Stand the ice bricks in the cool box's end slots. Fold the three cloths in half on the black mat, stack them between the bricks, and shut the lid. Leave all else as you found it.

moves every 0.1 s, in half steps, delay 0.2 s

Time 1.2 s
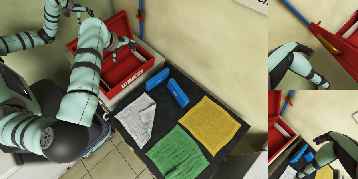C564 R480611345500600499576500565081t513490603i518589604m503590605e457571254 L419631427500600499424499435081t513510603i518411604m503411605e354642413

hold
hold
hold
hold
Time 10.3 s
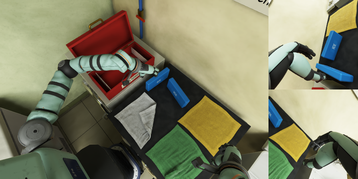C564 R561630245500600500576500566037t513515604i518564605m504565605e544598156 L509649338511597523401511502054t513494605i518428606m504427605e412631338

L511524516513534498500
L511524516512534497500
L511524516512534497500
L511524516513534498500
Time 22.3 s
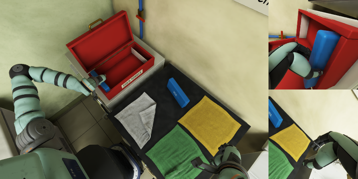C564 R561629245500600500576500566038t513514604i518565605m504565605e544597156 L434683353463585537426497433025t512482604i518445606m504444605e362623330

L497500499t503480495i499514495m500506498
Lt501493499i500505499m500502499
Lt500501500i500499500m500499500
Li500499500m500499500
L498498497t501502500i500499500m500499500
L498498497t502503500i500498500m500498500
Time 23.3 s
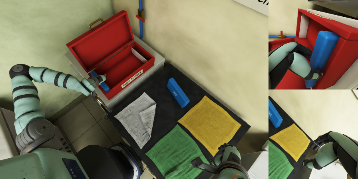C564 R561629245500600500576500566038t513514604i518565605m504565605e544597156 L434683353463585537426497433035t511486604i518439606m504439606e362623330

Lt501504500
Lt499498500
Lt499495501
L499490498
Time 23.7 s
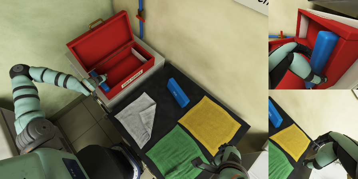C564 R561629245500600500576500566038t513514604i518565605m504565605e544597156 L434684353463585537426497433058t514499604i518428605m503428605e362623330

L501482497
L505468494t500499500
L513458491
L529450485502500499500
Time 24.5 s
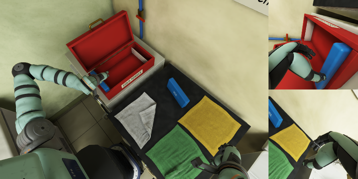C564 R561629245500600500576500566038t513514604i518565605m504565605e544597156 L442671349464585539425499434054t513494605i518427605m503427605e370625334

L597490482508514490500
L600494483507516488500
L600494483507516488500
L599494481507516488500
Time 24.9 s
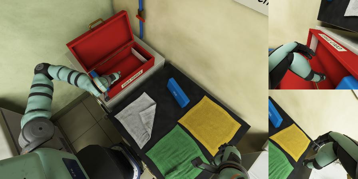C564 R561629246500600500576500566038t513514604i518565605m504565605e544597156 L463668346473585545420506441054t513494605i518427605m503427605e388636338

L600496483507516488500
L598496484507514488500
L598496484507514488500
L598494484505516487500
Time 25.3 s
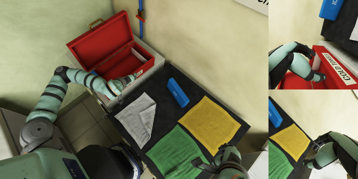C564 R561629245500600500576500566038t513514604i518565605m504565605e544597156 L486667342485585551414515451054t513494605i518427605m503427605e406643337

L599496485505516487500
L597496487507516488500e565502482
L597496487508516487500e564496480
L599494485507516485500
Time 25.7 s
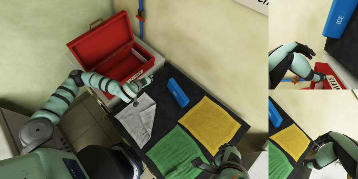C564 R561629245500600500576500566038t513514604i518565605m504565605e544597156 L509667339498583555411524461054t513494605i518427605m503427605e422645333

L599494485505516487500
L595498486507516488500
L590502487507516488500
L580510489505512489500
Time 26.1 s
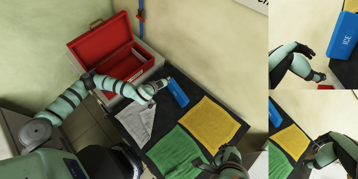C564 R561629245500600500576500566038t513514604i518565605m504565605e544597156 L532666336511580559410533472054t513494605i518427605m503427605e437644327

L569520491503508493500
L553526495501506494500
L535528498502504496500
L521524498
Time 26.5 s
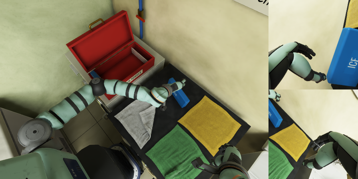C564 R561629245500600500576500566038t513514604i518565605m504565605e544597156 L550669333519578560410538480054t513494605i518427605m503427605e448644318

L511514498
L503506501
hold
hold
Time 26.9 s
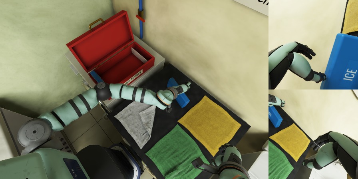C564 R561629245500600500576500566038t513514604i518565605m504565605e544597156 L555674332521577560410539481054t513494605i518427605m503427605e451646315

hold
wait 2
L494498502
L492498503
Le501492502
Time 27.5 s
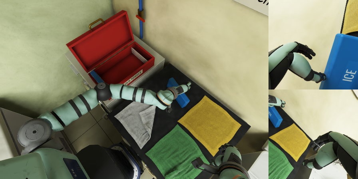C564 R561629245500600500576500566038t513514604i518565605m504565605e544598156 L554675333521577560410539481054t513494605i518427605m503427605e450646315

hold
hold
L497502499497500499500t500498500i499503500m500502500
L497510499t500496500i499506500m500505500
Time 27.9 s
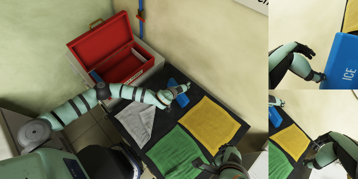C564 R561629245500600500576500566038t513514604i518565605m504565605e544597156 L554675333521577560410539481054t513494605i518427605m503427605e450645316

L496524498496500498500t500496500
L496534498492498496500t500496500i500505500m500505500
L494538499492498496500t500496500i500505500m500505500
L494536499494500495500t500496500i500505500m500505500
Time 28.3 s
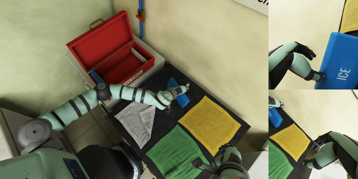C564 R561629245500600500576500566038t513514604i518565605m504565605e544597156 L554680333522579557411540479045t513490605i517433605m503432605e450648315

L494528499495500496500t500496500i500505500m500505500
L497516499496500498500t500499500i500505500m500504500
L497506499t500501500i500505500m500504500
Li500504500m500504500
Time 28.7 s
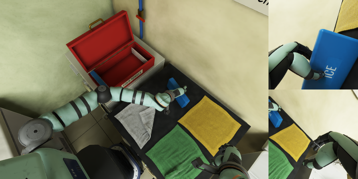C564 R561629245500600500576500566038t513514604i518565605m504565605e544597156 L554687332523581554412541477036t513487605i517439605m503438605e449651314

Li500499500m500504500
Lm500504500
Lm500504500
Lt501490499i500507499m500502499
Lt501480496i500513497m500505498
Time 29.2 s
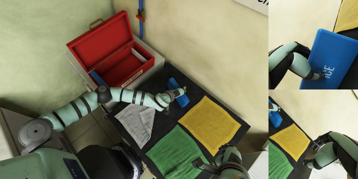C564 R561629245500600500576500566038t513514604i518565605m504565605e544597156 L554687332524581554412541477035t513488605i517439605m503442605e449652314

L497494499t502473493i500517495m500508497
L497488499
L497480499t502474493i499515496m501510497
L496462501t502473493i499515496
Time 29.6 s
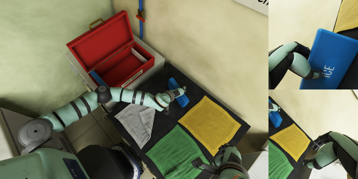C564 R561629245500600500576500566038t513514604i518565605m504565605e544597156 L554687332523581554412541477028t513485604i518444605m503444605e449651314

L494444502t502473492
L491428504t501472492e500464514
L487414509500498500500e498456518
L481412518e492460520
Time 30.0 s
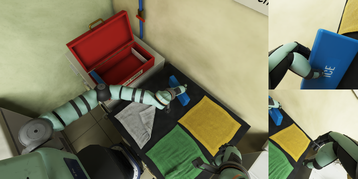C564 R561629245500600500576500566038t513514604i518565605m504565605e544597156 L553677333524581554412541477027t513485605i518445605m504445605e448647317

L473420528498496501500e487464523
L464436544498496501500e478470527
L455458558499494503500e467480530
L445474569499492503500e461486532
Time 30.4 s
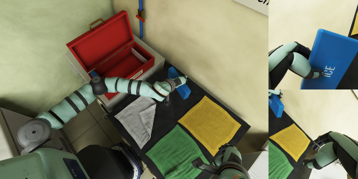C564 R561630245500600500576500566038t513514604i518565605m504565605e544597156 L548662340522582554412540474027t513485605i518446605m504445605e444639323

L439486573497492502500e454492532
L437494577498492504500e452492528
L438494579498492504500e454492524
L438494579499492503500e455492523
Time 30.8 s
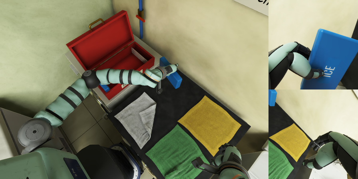C564 R561629245500600500576500566038t513514604i518565605m504565605e544597156 L536659356516583554413538469027t513485605i518446605m504445605e434637330

L438496579499492503500e458492519
L439494578498492504500e460490515
L438492576498492504500e466488514
L438496576498492504500e466490511
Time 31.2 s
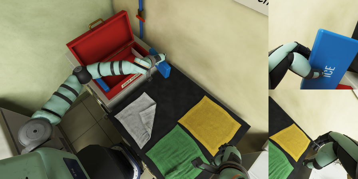C564 R561629245500600500576500566038t513514604i518565605m504565605e544597156 L523659374511584553414535463027t513485605i518445605m504445605e424635335

L437494577498492501500e471490510
L438494576499492503500e476490507
L440494572499492503500e482492505
L446496566499492503500e489494502
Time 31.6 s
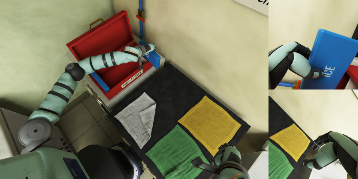C564 R561629246500600500576500566038t513514604i518565605m504565605e544597156 L510659392506585553415532458027t513485605i518445605m504445605e416633337

L455500558499494503500e496496501
L463502545498496501500
L472504529498496501500
L481502518
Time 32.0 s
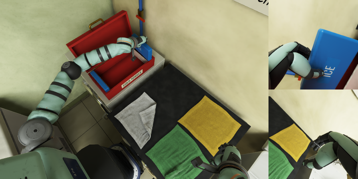C564 R561630246500600500576500566038t513514604i518565605m504565605e544597156 L500661405503586552417530454027t513485605i518445605m504445605e413632338

L488500508
L494496502
hold
hold
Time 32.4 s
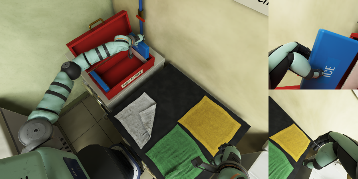C564 R561629246500600500576500566038t513514604i518565605m504565605e544597156 L497662409502586551417530453027t513485605i518445605m504445605e413632338

hold
hold
L498492494
L499492491
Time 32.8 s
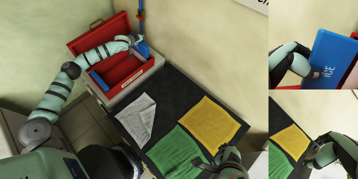C564 R561629246500600500576500566038t513514604i518565605m504565605e544597156 L497662409502586551417530453027t513485605i518445605m504445605e413632338

L500492490
hold
hold
L498492497
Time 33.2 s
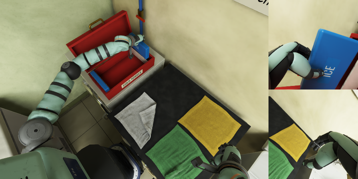C564 R561629246500600500576500566038t513514604i518565605m504565605e544597156 L497662408502586551417530453027t513485605i518445605m504445605e413632338

L503494498502498503500
L509496499505498504500
L514498500507496507500
L516498501510494510500
L513500498507494507500
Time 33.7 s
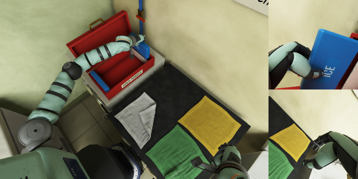C564 R561629246500600500576500566038t513514604i518565605m504565605e544597156 L499663409499585553417529452027t513485605i518445605m504445605e417632337

L509504496503496505500
L507504495
L507504495
L503502498498500497500
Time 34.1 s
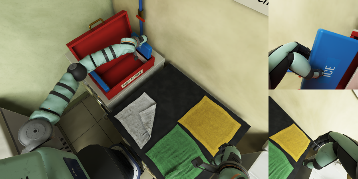C564 R561629246500600500576500566038t513514604i518565605m504565605e544597156 L502665410493582556417527450027t513485605i518445605m504445605e422633336

L502502499495500493500i499514495m500507498
L497504502493500493500
L495506503493500493500
L494510502495500496500
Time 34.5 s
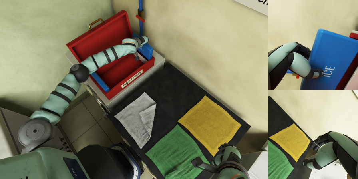C564 R561629246500600500576500566038t513514604i518565605m504565605e544597156 L503667410495584554418528450027t513485605i518445605m504445605e423634335

L494512499
L494514499
L496518498
L496522498
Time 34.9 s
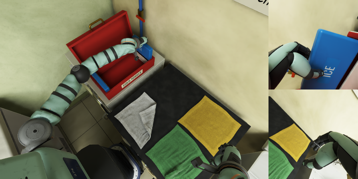C564 R561629245500600500576500566038t513514604i518565605m504565605e544597156 L502671411497586551419528449027t513485605i517445605m504445605e424636335

L495526496
L495528496
L496528498
L498524497
